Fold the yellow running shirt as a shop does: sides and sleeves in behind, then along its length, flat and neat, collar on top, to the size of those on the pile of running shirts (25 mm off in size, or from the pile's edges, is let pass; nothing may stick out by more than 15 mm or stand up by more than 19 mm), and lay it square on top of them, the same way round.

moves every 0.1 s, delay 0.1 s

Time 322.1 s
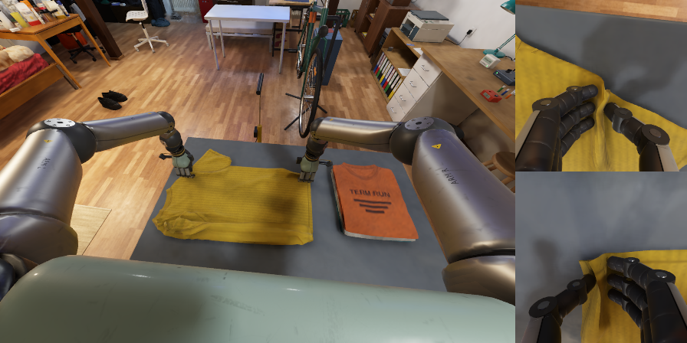C555 R558682368500600500492500400011t500485645i523516646m500514646r477513646e585567312 L415683372500600500508500600007t500511645i523488647m500486647r477487647e400569312 E505555

Rt500505500i500496500m500495500r500495500 Lt500495500i500506500m500505500r500506500
Rt500505500i500495500m500495500r500495500 Lt500495500i500505500m500505500r500505500
Rt500505500m500495500r500495500 Lt500494500i500506500m500505500r500506500
Rt500505500i500496500m500495500r500495500 Lt500493499i500506499m500506499r500506499
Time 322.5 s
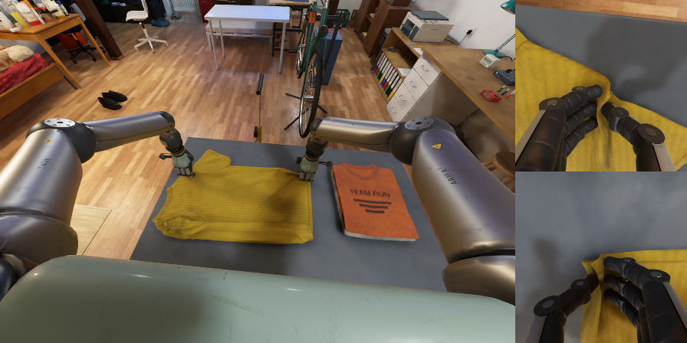C555 R558682368500600500492500400004t500489645i523511646m500510647r477509646e585567312 L415683372500600500508500600002t500509646i523493647m500489647r477491647e400569312 E505555

Rt500500499i500496500m500495500r500495500 Lt500498498i500506499m500507499r500506499
Rt500500499i500496500m500499500r500495500 Lt500498498i500506499m500502499r500506499
Ri500495500r500494499 Lt500489495i500504498m500506497r500504498
Rr500494500 Lt500482492i500507496m500509496r500507497
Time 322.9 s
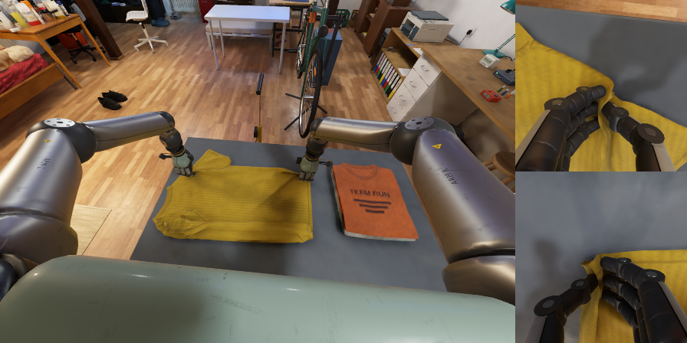C555 R558682368500600500492500400003t500488645i523508646m500509647r477505647e585567312 L415683372500600500508500600001t500510646i523497647m500490647r477496647e400569312 E505555

Rt500501500i500495500 Lt500476488i500509495m500512495r500509495
Ri500495500 Lm500513495
Ri500495500r500500499
Rt500505498i500499499m500498499r500497498 Lr500506497
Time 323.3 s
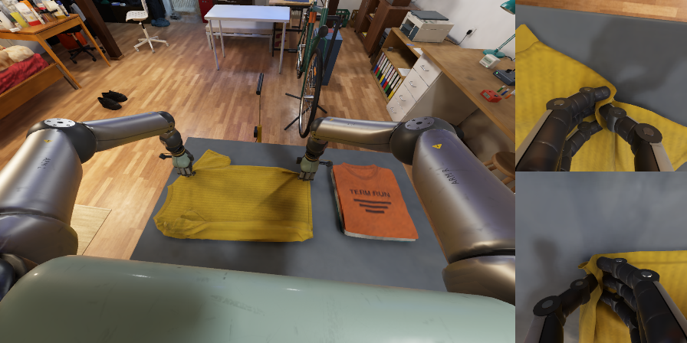C555 R558682368500600500492500400003t500488645i523503647m500509647r477502647e585567312 L415683372500600500508500600000t500506645i523502644m500488647r477499645e400569312 E505555

Rt500512495i500496498m500494498r500493497
Rt500518491i500493496m500490496r500489496
Rt500519490i500492496m500489496r500489495
hold
